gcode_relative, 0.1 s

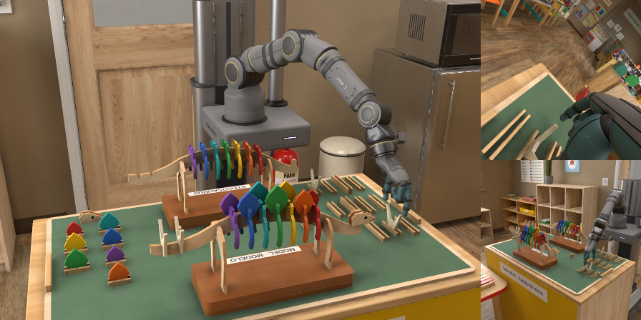R 668 169 82, 0 0 -100, 100 0 0, 45, tips 13 0 104, 13 79 106, 5 36 62. Base. Camera 1583 -530 653, -87 30 -39, 32 95 0

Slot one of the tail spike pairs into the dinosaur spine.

G91 G1 X-0.3 Y-0.1 Z-6.7
